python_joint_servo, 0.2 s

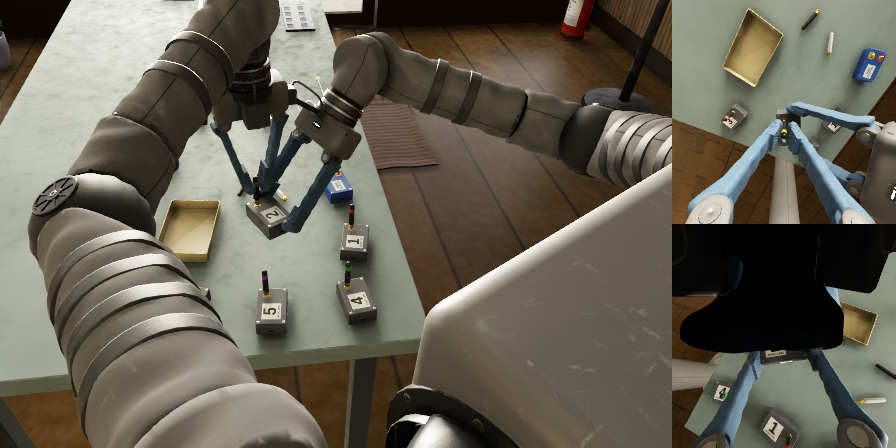R joints 57 32 -55 86 -117 91 105, 584 -56 123, 0 63 -78, 100 0 0, 68. L joints 78 2 -68 64 117 -131 -88, 604 -30 172, 0 0 -100, -22 -98 0, 7. Camera 3 275 677, 60 -45 -66, -59 -81 3
right.servo_j([1.002, 0.557, -0.954, 1.506, -2.047, 1.585, 1.832])
right.gripper.move(0.068)
left.servo_j([1.366, 0.041, -1.182, 1.115, 2.042, -2.279, -1.542])
left.gripper.move(0.007)

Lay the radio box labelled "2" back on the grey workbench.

right.servo_j([0.983, 0.565, -0.941, 1.543, -2.074, 1.559, 1.911])
right.gripper.move(0.059)
left.servo_j([1.422, 0.063, -1.288, 1.123, 2.079, -2.172, -0.955])
left.gripper.move(0.000)
